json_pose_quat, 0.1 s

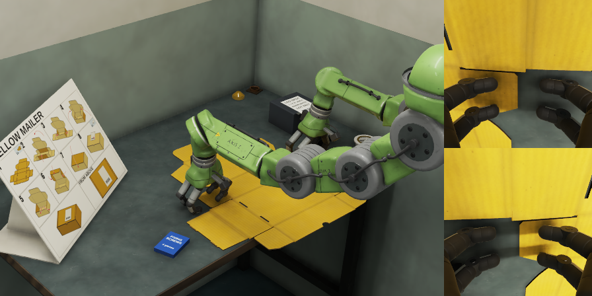R 666 -203 805, 15 13 -98, 4 99 14, 46, tips 18 -31 130, 18 31 131, -18 31 131, -18 -30 130. L 691 169 805, 13 -15 -98, 9 99 -14, 45, tips 18 31 130, 18 -30 131, -18 -30 131, -18 31 130. Base. Camera -433 1244 1876, 61 -61 -50, -70 -72 3
{"right": {"position": [0.666, -0.203, 0.805], "rotation": [0.075, 0.026, 0.994, 0.069], "gripper": 0.046, "thumb": [0.018, -0.031, 0.130], "index": [0.018, 0.031, 0.131], "middle": [-0.018, 0.031, 0.131], "ring": [-0.018, -0.030, 0.130]}, "left": {"position": [0.691, 0.169, 0.805], "rotation": [0.069, 0.039, 0.994, -0.073], "gripper": 0.045, "thumb": [0.018, 0.031, 0.130], "index": [0.018, -0.030, 0.131], "middle": [-0.018, -0.030, 0.131], "ring": [-0.018, 0.031, 0.130]}, "base": [0.000, 0.000, 0.000]}

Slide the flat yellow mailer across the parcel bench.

{"right": {"position": [0.653, -0.201, 0.803], "rotation": [0.080, 0.024, 0.994, 0.067], "index": [0.018, 0.031, 0.130], "middle": [-0.018, 0.031, 0.130]}, "left": {"position": [0.675, 0.171, 0.803], "rotation": [0.076, 0.035, 0.994, -0.071], "thumb": [0.018, 0.031, 0.131], "index": [0.018, -0.031, 0.130], "middle": [-0.018, -0.031, 0.130], "ring": [-0.018, 0.030, 0.130]}}
